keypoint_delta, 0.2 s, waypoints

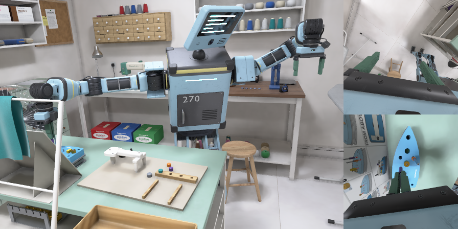R -570 431 1100, 0 100 0, 10 0 99, 5. L 639 234 1254, 0 100 0, -100 0 -7, 110. Base. Camera 1460, -2 31 95, 100 5 0

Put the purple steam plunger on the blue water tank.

R475512507499500504498500495 L500500500
